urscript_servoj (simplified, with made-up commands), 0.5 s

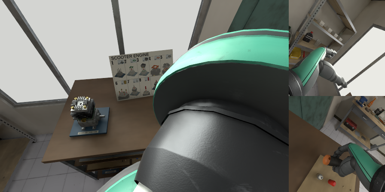R joints -38 26 69 86 15 -83 80, -31 -749 102, 13 1 -99, -73 -68 -10, 24, tips 10 26 124, 27 62 125, 12 66 125, -9 41 57, -21 41 52. L joints -1 24 51 130 78 -65 55, 402 387 520, 63 -77 -9, -78 -61 -14, 96, tips 15 12 123, 21 -106 124, 4 -106 125, -13 -107 122, -28 -104 102. Torso joints 445. Base. Head -54 48. Camera 47 -65 643, 39 -55 -74, -81 -58 0
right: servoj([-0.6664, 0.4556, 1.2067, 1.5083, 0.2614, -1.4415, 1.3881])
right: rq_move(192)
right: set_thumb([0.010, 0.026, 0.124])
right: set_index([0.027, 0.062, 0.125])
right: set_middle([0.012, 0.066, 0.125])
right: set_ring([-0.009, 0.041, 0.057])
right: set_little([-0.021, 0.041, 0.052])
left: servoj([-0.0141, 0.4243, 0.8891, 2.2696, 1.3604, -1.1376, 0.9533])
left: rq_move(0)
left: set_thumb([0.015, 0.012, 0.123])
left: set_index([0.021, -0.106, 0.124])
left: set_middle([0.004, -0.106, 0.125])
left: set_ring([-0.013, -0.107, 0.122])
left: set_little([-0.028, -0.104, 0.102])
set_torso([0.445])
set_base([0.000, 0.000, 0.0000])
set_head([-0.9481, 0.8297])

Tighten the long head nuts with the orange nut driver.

right: servoj([-0.6989, 0.4700, 1.2440, 1.5589, 0.2937, -1.5044, 1.3769])
right: rq_move(230)
right: set_thumb([0.027, 0.076, 0.096])
right: set_index([0.020, 0.039, 0.115])
right: set_middle([0.005, 0.041, 0.112])
right: set_ring([-0.010, 0.042, 0.056])
right: set_little([-0.021, 0.042, 0.051])
left: servoj([-0.0140, 0.4243, 0.8896, 2.2689, 1.3613, -1.1378, 0.9525])
set_base([0.000, 0.000, -0.0002])
